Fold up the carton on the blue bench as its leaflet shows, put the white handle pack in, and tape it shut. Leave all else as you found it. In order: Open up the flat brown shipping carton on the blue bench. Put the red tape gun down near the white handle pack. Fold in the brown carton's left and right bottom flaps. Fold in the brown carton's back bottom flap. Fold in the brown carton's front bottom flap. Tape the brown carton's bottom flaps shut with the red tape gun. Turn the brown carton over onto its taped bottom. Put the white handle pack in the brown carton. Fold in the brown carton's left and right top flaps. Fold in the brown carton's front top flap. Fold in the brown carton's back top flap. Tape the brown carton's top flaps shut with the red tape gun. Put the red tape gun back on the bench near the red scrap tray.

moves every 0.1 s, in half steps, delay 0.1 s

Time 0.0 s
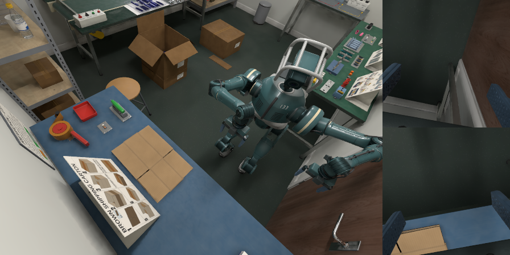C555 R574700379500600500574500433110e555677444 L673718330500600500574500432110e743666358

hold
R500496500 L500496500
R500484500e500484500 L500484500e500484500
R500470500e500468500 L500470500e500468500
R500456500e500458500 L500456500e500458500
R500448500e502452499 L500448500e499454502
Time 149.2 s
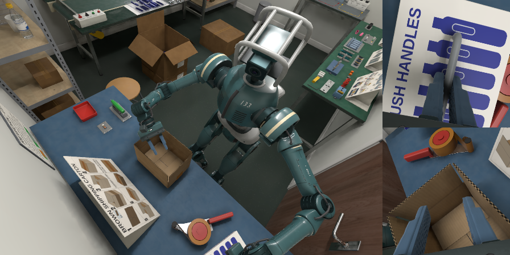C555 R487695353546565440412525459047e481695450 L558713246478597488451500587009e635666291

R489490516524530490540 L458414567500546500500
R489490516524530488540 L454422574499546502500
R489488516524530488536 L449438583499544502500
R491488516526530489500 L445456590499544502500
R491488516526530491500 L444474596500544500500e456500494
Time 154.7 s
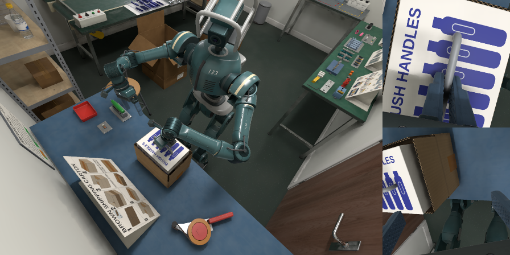C555 R450686400532591472431542559110e430672481 L487701364481597517565500576009e569671343

hold
hold
hold
L499494502
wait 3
L502532501
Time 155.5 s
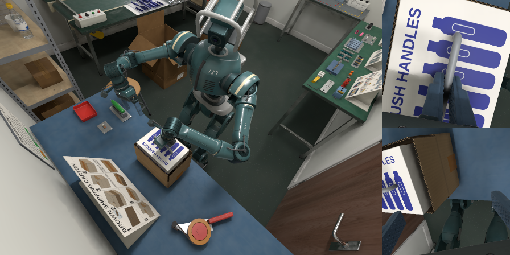C555 R450686400532591472431542559110e430672481 L487701364481597517565500576009e568670343

L500568500
L502584499
L501580498
L500580500
L500580500
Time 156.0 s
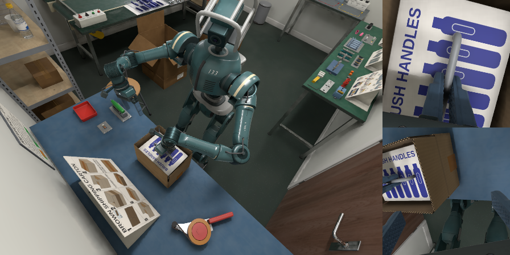C555 R450686400532591472431542559110e430672481 L487720364480597517565500576009e571678345

L500580500
L500576500
L502552501
L502526501
L500512500
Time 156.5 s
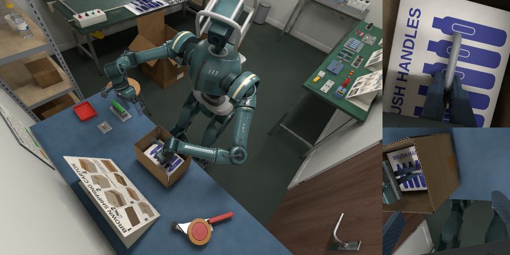C555 R450686400532591472431542559110e430672481 L487738364480597517565500576009e573686348

L500512500
L500506500
hold
hold
L500498500500500500500
hold
hold
hold
L500496500
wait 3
L500500500500500500540
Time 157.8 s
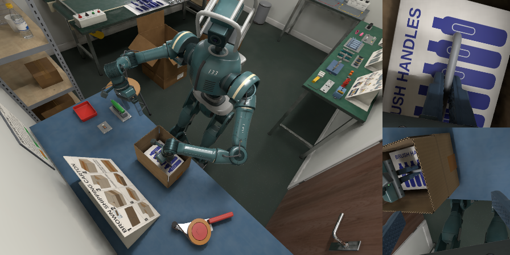C555 R450686400532591472431542559110e430672481 L487740364480596517565500576009e573687348

L500500500500500500540
L500500500500500500537
hold
hold
hold
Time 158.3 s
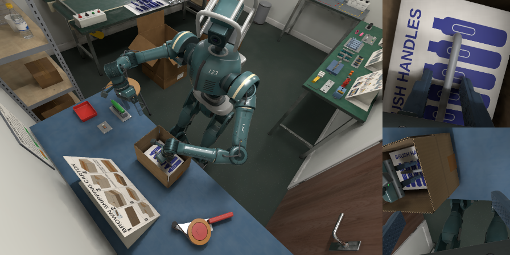C555 R450686400532591472431542559110e430672481 L487740364480596517565500576040e573687348

hold
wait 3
L502494501
L502464501
L502432499
L502416501499500498500
